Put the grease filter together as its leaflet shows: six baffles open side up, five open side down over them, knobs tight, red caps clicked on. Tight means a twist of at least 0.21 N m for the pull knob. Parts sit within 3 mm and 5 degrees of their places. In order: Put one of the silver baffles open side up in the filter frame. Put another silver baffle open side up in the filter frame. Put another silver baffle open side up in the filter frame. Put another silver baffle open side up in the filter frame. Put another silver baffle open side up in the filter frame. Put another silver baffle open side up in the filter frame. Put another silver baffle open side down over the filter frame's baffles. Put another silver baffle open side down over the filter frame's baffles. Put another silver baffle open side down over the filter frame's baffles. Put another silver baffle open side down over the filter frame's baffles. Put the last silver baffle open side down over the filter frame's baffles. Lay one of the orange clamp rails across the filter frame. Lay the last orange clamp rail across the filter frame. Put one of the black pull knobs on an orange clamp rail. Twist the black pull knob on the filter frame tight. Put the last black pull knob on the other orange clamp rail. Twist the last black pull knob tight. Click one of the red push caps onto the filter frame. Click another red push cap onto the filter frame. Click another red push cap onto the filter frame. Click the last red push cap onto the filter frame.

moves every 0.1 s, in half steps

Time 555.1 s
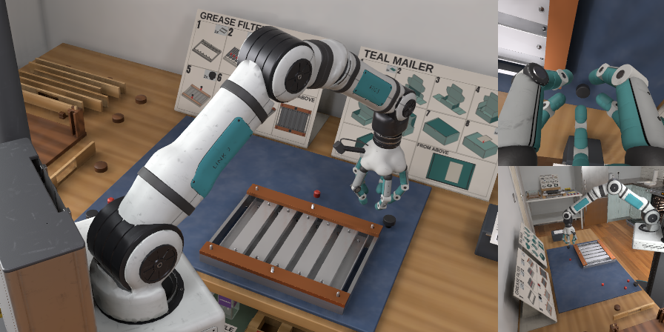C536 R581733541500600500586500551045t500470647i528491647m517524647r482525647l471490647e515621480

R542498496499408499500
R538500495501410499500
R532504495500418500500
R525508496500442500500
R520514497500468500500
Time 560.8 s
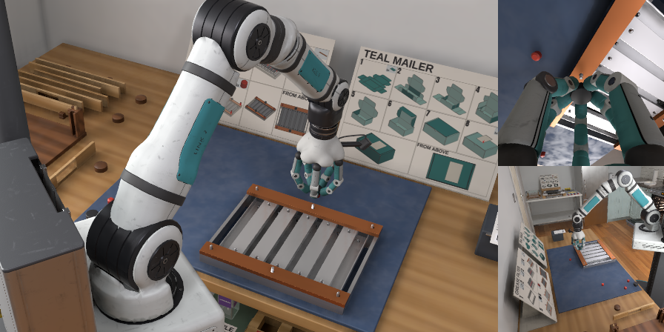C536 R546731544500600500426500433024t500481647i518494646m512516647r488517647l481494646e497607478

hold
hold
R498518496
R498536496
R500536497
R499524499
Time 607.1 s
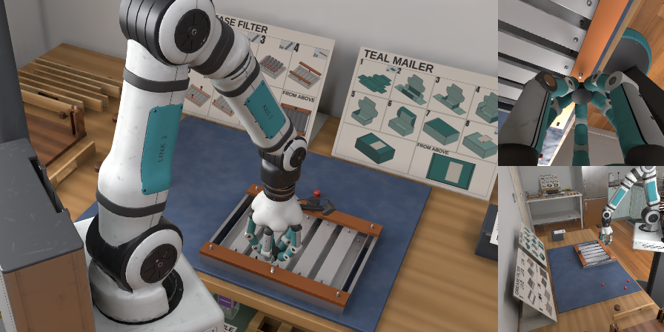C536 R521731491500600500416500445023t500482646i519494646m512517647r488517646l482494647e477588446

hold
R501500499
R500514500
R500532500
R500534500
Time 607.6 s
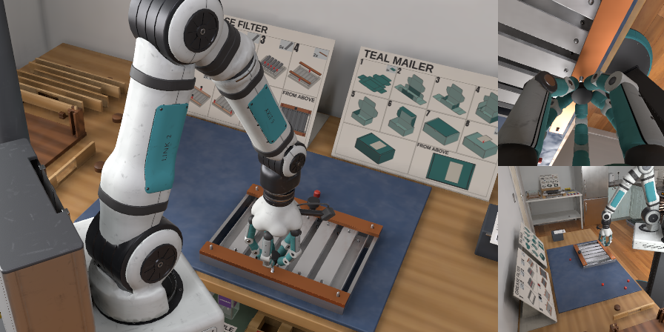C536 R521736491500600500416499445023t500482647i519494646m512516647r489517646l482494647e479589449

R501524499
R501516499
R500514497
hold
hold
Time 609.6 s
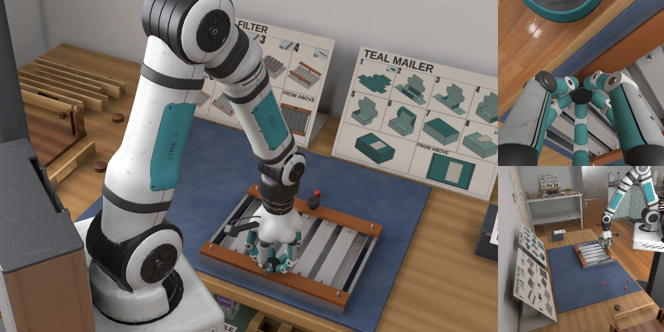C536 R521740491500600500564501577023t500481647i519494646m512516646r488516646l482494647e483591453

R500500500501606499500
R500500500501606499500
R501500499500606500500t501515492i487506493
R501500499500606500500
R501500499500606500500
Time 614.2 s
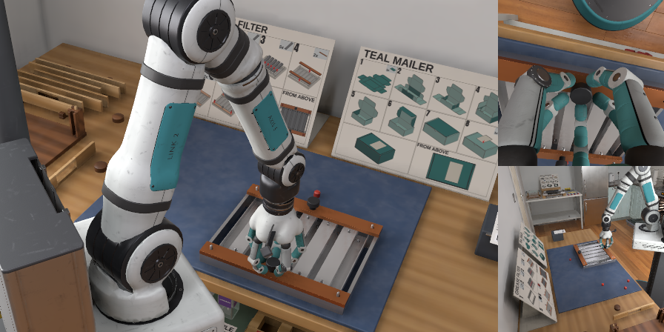C536 R521740491500600500452500588034t500475646i524492646m514520646r485520646l476493646e483591453

R500500497500396500500
R498500496500396500500
R500498497500396500500
R499498499500394500500
R499498499500394500500
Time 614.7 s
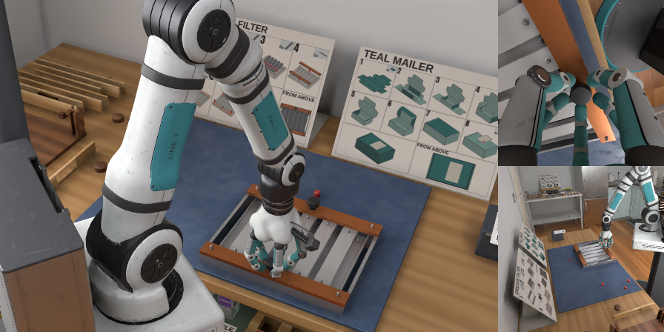C536 R521740491500600499401500510034t500475646i524492646m514520646r485520646l476493646e483591453

R500498497500396500500
R500498497501396501500
R500498497501408501500
R500500497500448500500
R500500497500482500500
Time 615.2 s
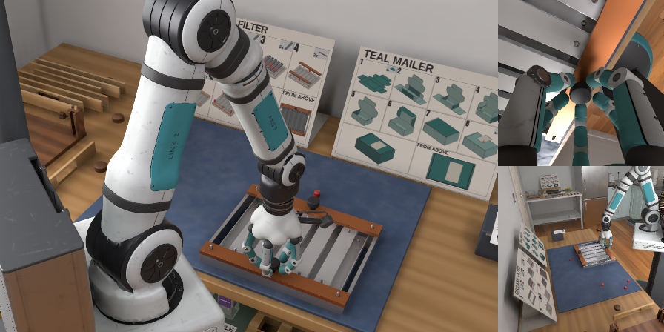C536 R521740491500600499418499442034t500475646i524492646m514520646r485520646l476493646e483591453

hold
R500498497
R500498497501502499500t500501500i498501500m499498500r501499500l502500500
R500498497501506499500t500504500i496502500m497496500r503496500l504501500
R500498497500510500500i496502500
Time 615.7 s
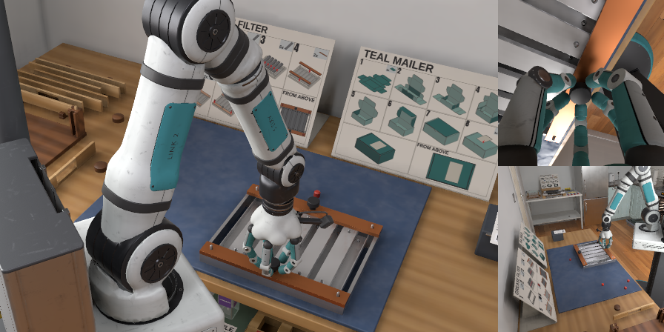C536 R521740491500600500417500444030t500477646i522493647m513518647r486519647l478493646e483591453

R501498499500514500500t500504500i495501500m497496500r503496500l504501500
R501498499500528500500t500504500i495501500m497496500r503496500l504501500
R500498497500562500500t500501500i498500499m499498499r501498499l501500499
R500500497500590500500t500505497i492503495m494493495r505492495l508502496
R500500497500604500500t500509495i485505491m490487491r509487491l515504492
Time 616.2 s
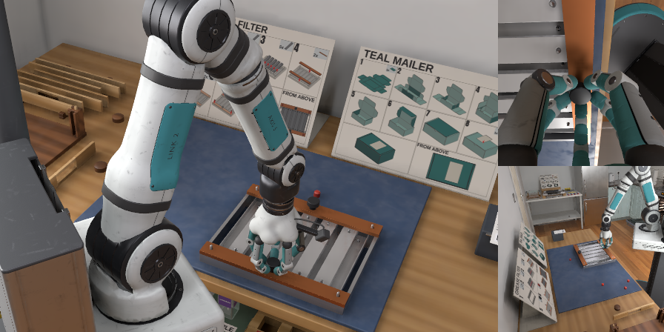C536 R521740491500600500400500493025t500479646i519494646m512516646r488517647l480494646e483591453

R500498497500606500500t500512493i483506489m489485489r511484489l518505490
R500498497500606500500t500511494i484506490m489486490r510485490
R500498497500606500500i484506491
R500498497500606500500
R500498497500606500500
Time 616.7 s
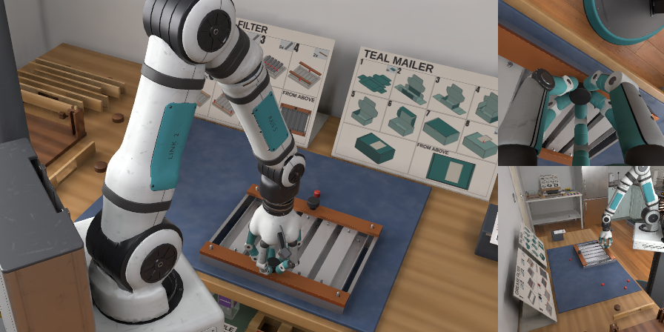C536 R521740491499600500438500579023t500480645i518494646m511515646r488516646l480494646e483591453

R500498497500606500500
R500498497500606500500
R500496497500606500500
R501496496500606500500
R501498496500606500500
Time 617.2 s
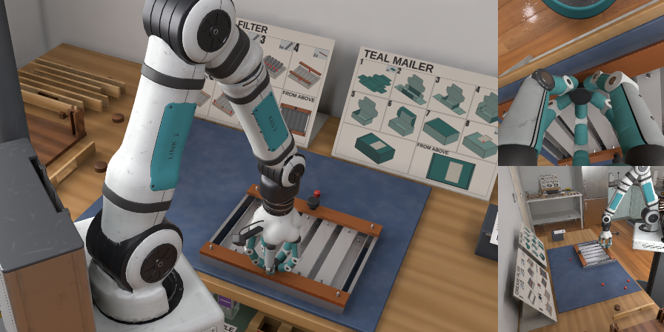C536 R521740491500600500540500592024t500480645i519494646m511515646r489516646l481494646e483591453

R501498496500604500500
R500496497500604500500
R500496497500606500500
R500498497500606500500
R498496496500606500500
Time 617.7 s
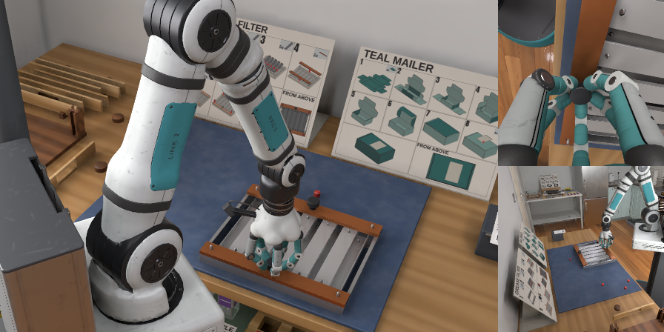C536 R521740491500600500596500528023t500480645i518494646m511515646r489516646l481494646e483591453

R498496496500606500500
R498496496500606500500
R498496496500606500500
R498496496500606500500
R498496496500606500500
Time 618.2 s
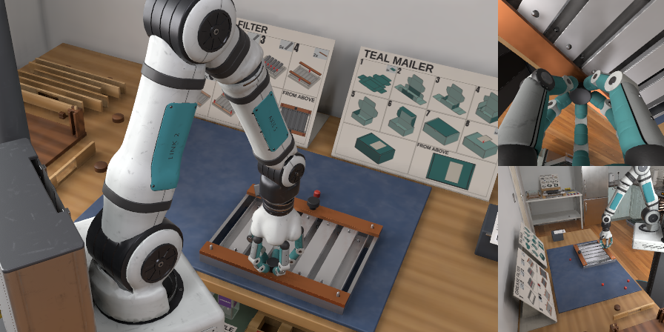C536 R521740491500600500577500436023t500480645i519494646m511515646r489516646l481494646e483591453

R498496496500606500500i484507491l516504491
R498496496500606500500
R498496496500606500500
R500496497500606500500
R500496497500606500500
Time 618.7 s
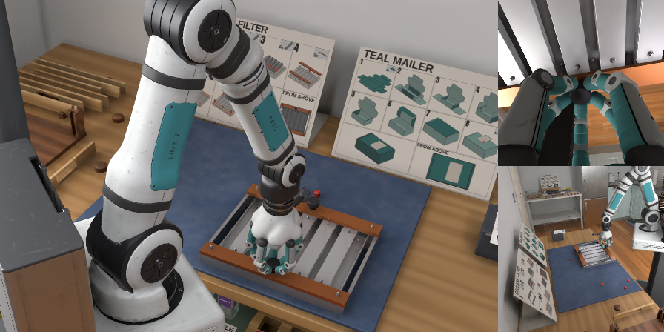C536 R521740491500600500490500400023t500480645i518494646m511515646r488516646l481494646e483591453

R499496499500606500500
R499496499500590500500
R500496497500550500500
hold
hold
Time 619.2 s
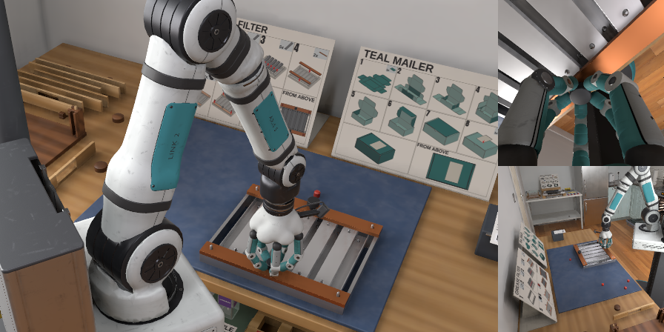C536 R521740491500600499443499418023t500480645i518494646m511515646r488516646l481494646e484591453

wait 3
R500494497
hold
hold
R499494499500498500500t500506497i491504495m493492495r506491495l510503495
R499494499500494500500t500501499i498501499m499498499r501498499l502501499
R499494499501486499500t500499500i501500500m500501500r500501500l499500500
R499494499501476499500m501500500r500501500
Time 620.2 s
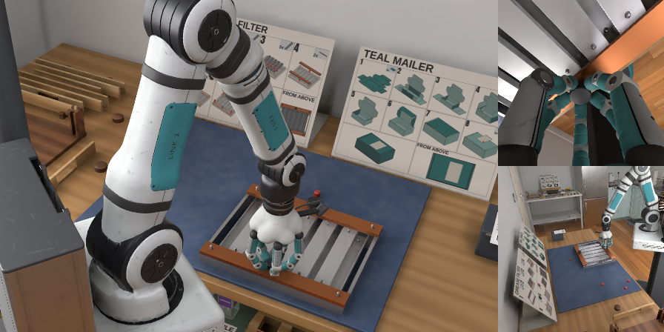C536 R521740491500600500447500415026t500479646i520494647m512517647r487517647l479493646e483591453

R500496497500444500500t500499500m501500500l499500500
R500498497500414500500i500499499m501500499r500501499
R500498497500398500500t500498500i501499499r499501499l498500500
R500498497500394500500
R500498497499394501500t500499500l499500500
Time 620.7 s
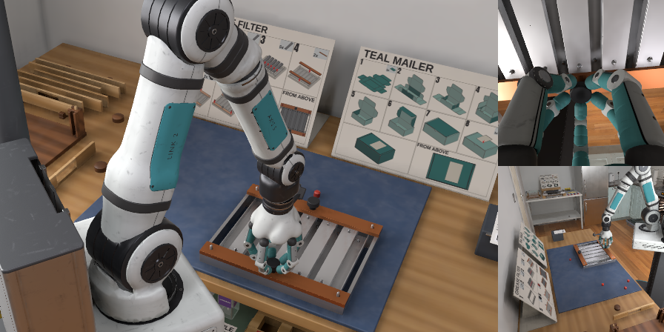C536 R521740491500600500519500402029t500477646i521494646m513518646r486518646l478493646e483591452

R500500497499394501500t500501500
R500500497501394501500t500501500i502499500m501502500r499501500
R500498497501394501500t500500501
R500498497500394500500i501499501r499501501
R499498499500394500500t500499501i501499501m501501501r500501501l499499501
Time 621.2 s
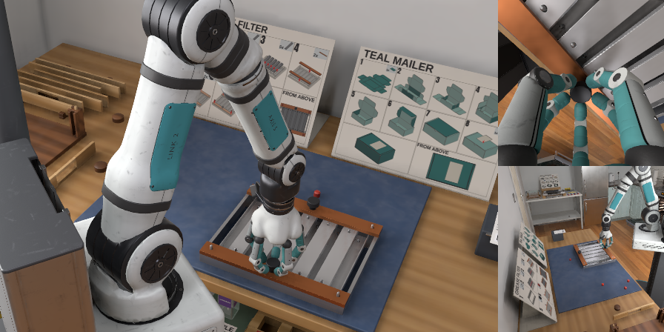C536 R521740491500600500592500461031t500477647i523493646m514519646r485519646l477493646e483591453

R499498499500394500500t500499500l499499500
R500498497500396500500t500499500
R500500497500396500500
R500500497500394500500
R500498497500394500500
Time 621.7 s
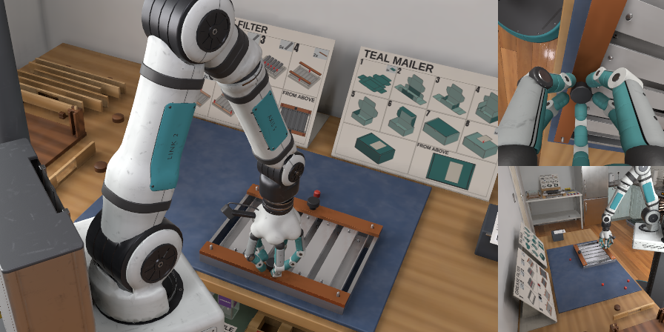C536 R521740491500600500584500554033t500475647i523492646m514520647r486520647l477492646e483591453

R500498497500394500500
R500498497500394500500
R500498497500394500500
R500498497500394500500
R500498497499394501500
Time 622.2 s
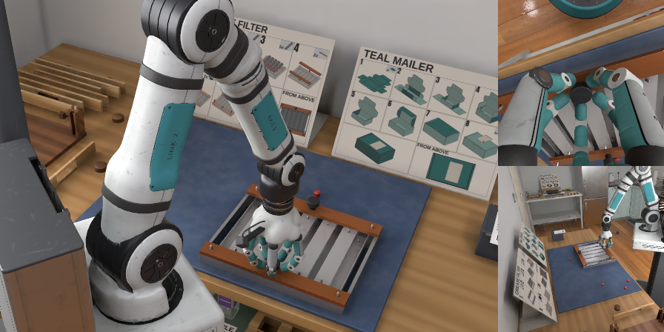C536 R521740491500600500492500600033t500475647i523492646m514520647r486520647l477492646e483591453

R499498499500394500500
R499500499500394500500
R500500497500396500500
R500498497500396500500
R500498497500394500500
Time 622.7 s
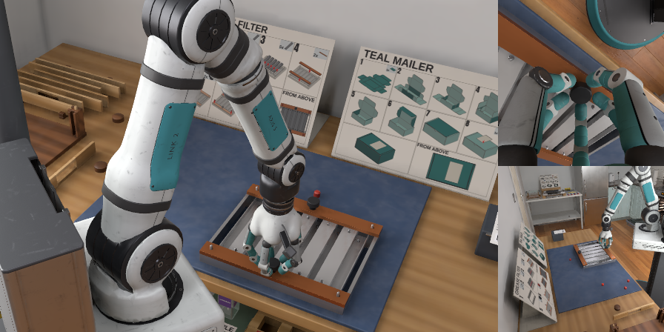C536 R521740491500600500413500550033t500475647i523492646m514520647r486520647l477492646e483591453

R500498497500394500500
R500498497500394500500
R500498497500394500500
R500498497500394500500
R500498497500404500500
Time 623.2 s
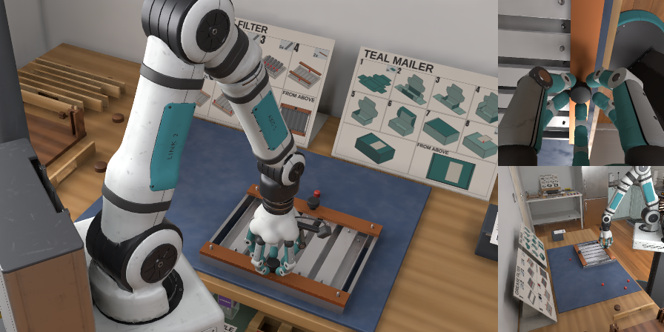C536 R521740491500600499410500457033t500475647i523492646m514520647r486520647l477492646e483591453

R500498497501442501500
R500500497501480501500
hold
hold
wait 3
R499500499
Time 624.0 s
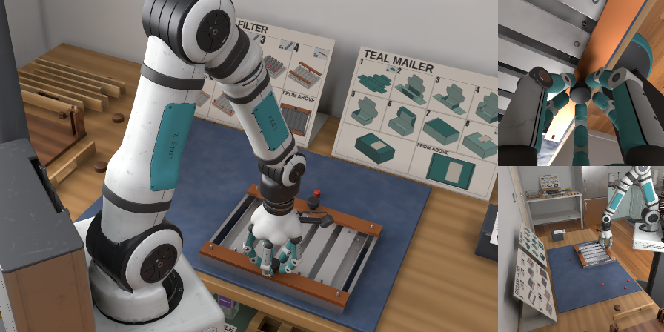C536 R521740491500600500418500442033t500475647i523492646m514520647r486520647l477492646e483591453

hold
hold
Rt500501500
R500498497500504500500t500504500i497501500m497496500r502497500l503501500
R500498497500508500500t500505500i496502500r503496500l504501500
R500498497500512500500t500505500i495502500m497495500r503496500
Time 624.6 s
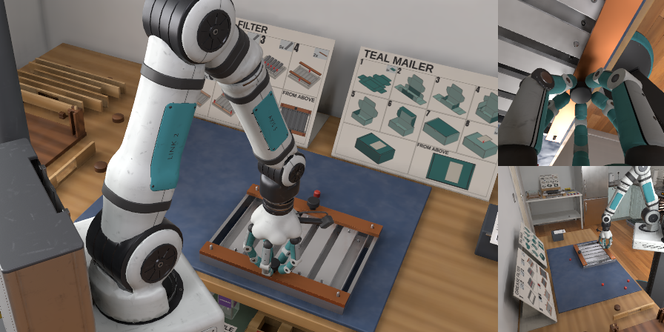C536 R521740491500600500417499445028t500478647i522493647m513518647r487518647l478493646e483591453

R500500497500522500500t500500499i495502500m497495500r503496500l504502500
R500500497500554500500t500500499i500500499m499499499r501499499l502501500
R500500497500588500500t500507497i493502496m495493495r505493496l506502497
R500500497500604500500t500512495i487505493m490489492r508488492l513503493
R500500497500606500500t500515493i482507490m487485489r511483489l518504489
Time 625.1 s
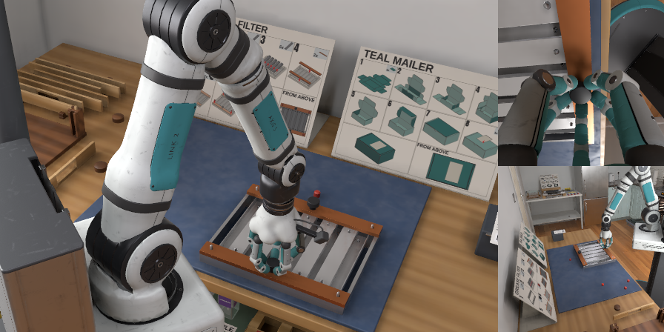C536 R521740491499600500400499499024t500480647i519493646m512515647r489517647l480494646e483591453

R500498497500606500500
R500498497500606500500i484506491
R500498497500606500500r510484489
R500498497500606500500
R500498497500606500500
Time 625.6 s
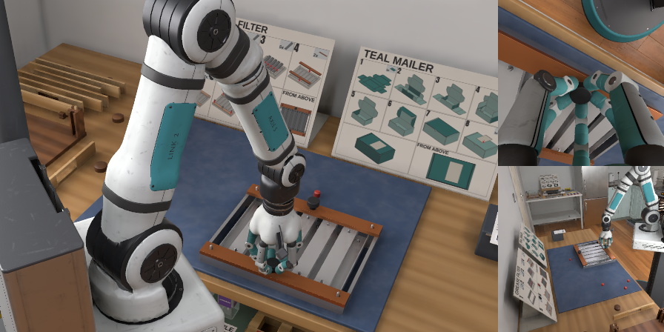C536 R521740491500600500443500582023t500480646i518494646m512515647r489516646l481495646e483591453

R500498497500606500500
R500498497500606500500r509483489l517502490
R500498497500606500500
R500498497500604500500
R500498497500604500500
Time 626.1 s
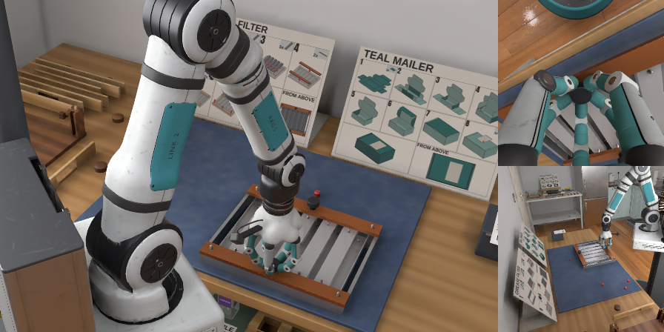C536 R521740491500600500536500593023t500480646i518494646m512515647r489516646l481494646e483591453

R500498497500606500500
R500498497500606500500
R500498497500606500500
R498498496500606500500m487486489
R498498496500606500500
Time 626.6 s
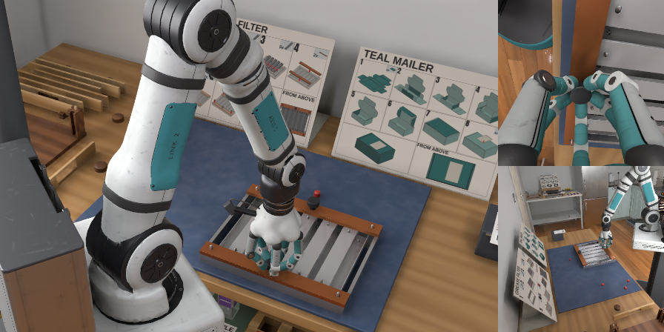C536 R521740491500600500597500523023t500480646i518494646m512515646r489516646l481494646e483591453

R498498496500606500500
R498498496500606500500
R498498496500606500500
R498498496500606500500
R498498496500606500500
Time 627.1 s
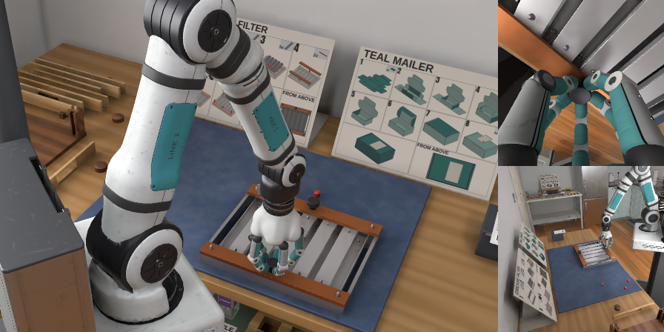C536 R521740491500600500567500425023t500480646i518494646m511515646r489516646l481494646e483591453

R498498496500606500500
R498498496500606500500
R499498499500606500500
R499498499500606500500i485506491m487487490l518502490
R499498499500606500500
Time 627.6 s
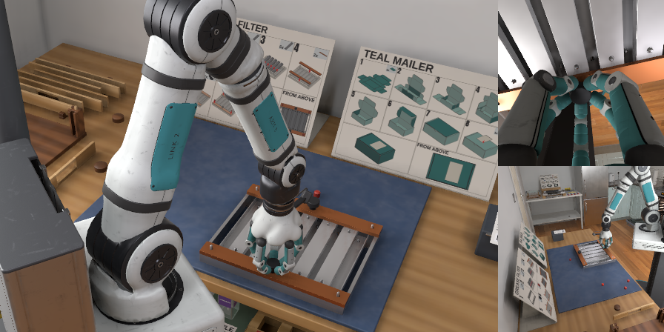C536 R521740491500600500485500401023t500480646i518494646m511515646r488516646l481494646e483591453

R499498499500596500500
R499498499500558500500
R499498499500520500500
hold
R500498497500500500500
